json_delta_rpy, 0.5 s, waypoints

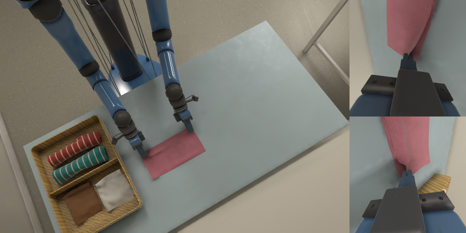R 625 -178 22, 67 0 -74, 74 0 67, 2. L 628 85 24, 67 0 -74, -74 0 -67, 2. Base. Camera 932 -107 1318, -29 12 -95, 49 87 -4

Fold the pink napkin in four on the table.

{"right": {"position": {"x": 0.3, "y": 0.0, "z": -4.6}, "rotation": {"roll": -0.2, "pitch": 4.6, "yaw": 0.0}, "grip": 0.00}, "left": {"position": {"x": -0.8, "y": -0.2, "z": -4.8}, "rotation": {"roll": 0.1, "pitch": 4.6, "yaw": 0.0}, "grip": 0.01}, "base": {"forward": -0.1, "left": 0.0, "turn_left": 0.0}}
